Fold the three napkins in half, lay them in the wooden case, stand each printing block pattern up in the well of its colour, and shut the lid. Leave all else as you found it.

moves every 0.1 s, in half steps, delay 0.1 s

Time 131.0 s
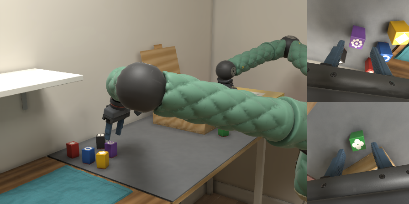C515 R576624631500600500411500454056e675551706 L455624573479597514445500417056e491546443

L504496502
hold
hold
hold
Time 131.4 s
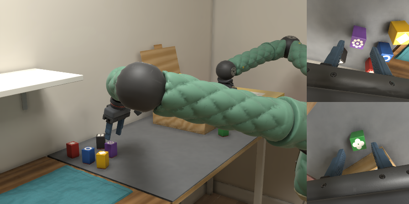C515 R576624631500600500411500454056e676551706 L455624574479597514445500417056e491546444

R502512499 L497510502
R502526499 L492524506
R502536499 L489534509
R500534500e488514504 L490534507500502500500
R502528499 L495526504
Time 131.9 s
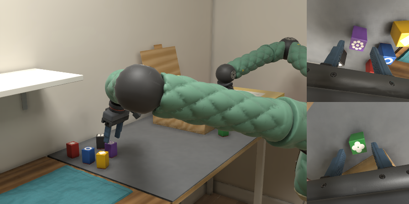C515 R576629631500600500411500454056e675554707 L453629575479597514445500417056e489548446

R502518499 L498518501
R503516500 L501514502
R503514500 L501514502
R503510500 L501510502
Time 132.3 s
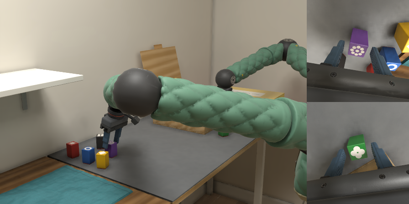C515 R576634631500600500411500454056e674555707 L452634576479597514444500417056e488550447

R503504500 L500504500
R503502500
hold
L503496500
